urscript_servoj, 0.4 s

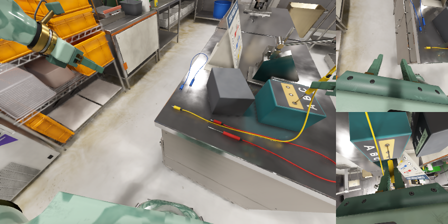R joints 86 90 -66 131 -141 66 -148, 525 -385 197, 81 2 -58, -2 100 0, 13. L joints 90 79 -60 119 -114 84 -14, 513 326 196, 52 -30 -80, -50 -87 0, 50. Torso joints 251. Base. Camera 178 12 428, 60 10 -79, 16 -99 0
servoj([1.4992, 1.5704, -1.1478, 2.2814, -2.4646, 1.1555, -2.5851]) # right
rq_move(226) # right
servoj([1.5626, 1.3813, -1.0487, 2.0746, -1.9821, 1.4638, -0.2439]) # left
rq_move(140) # left
set_torso([0.251])
set_base([0.000, 0.000, 0.0000])

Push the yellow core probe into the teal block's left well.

servoj([1.4471, 1.5744, -1.1853, 2.2838, -2.5208, 1.0939, -2.5239]) # right
rq_move(255) # right
servoj([1.5631, 1.3789, -1.0491, 2.0734, -1.9838, 1.4651, -0.2435]) # left
set_base([0.000, 0.000, -0.0002])
